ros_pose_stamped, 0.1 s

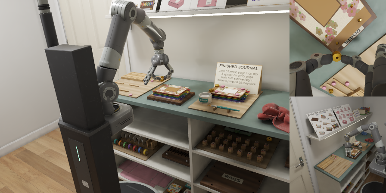R 572 14 907, 0 -1 -100, -63 77 -1, 18, tips 0 -24 158, 30 108 171, 0 18 160, -30 111 168. Base. Camera -722 -909 1435, 71 60 -37, 61 -79 -11
pose: {position: {x: 0.5725, y: 0.0139, z: 0.9066}, orientation: {x: 0.336, y: -0.942, z: 0.007, w: 0.001}}
gripper: {position: 0.0184}
thumb: {thumb_x: 0.0000, thumb_y: -0.0241, thumb_z: 0.1576}
index: {index_x: 0.0303, index_y: 0.1076, index_z: 0.1706}
middle: {middle_x: 0.0000, middle_y: 0.0176, middle_z: 0.1598}
ring: {ring_x: -0.0303, ring_y: 0.1108, ring_z: 0.1684}
base: {forward: 0.0000, left: 0.0000, turn_left: 0.000}

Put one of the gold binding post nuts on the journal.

pose: {position: {x: 0.5594, y: 0.0025, z: 0.9032}, orientation: {x: 0.449, y: -0.894, z: 0.003, w: 0.003}}
gripper: {position: 0.0035}
thumb: {thumb_x: 0.0000, thumb_y: -0.0221, thumb_z: 0.1562}
index: {index_x: 0.0303, index_y: 0.1096, index_z: 0.1696}
middle: {middle_x: 0.0000, middle_y: 0.0127, middle_z: 0.1576}
ring: {ring_x: -0.0303, ring_y: 0.1133, ring_z: 0.1671}
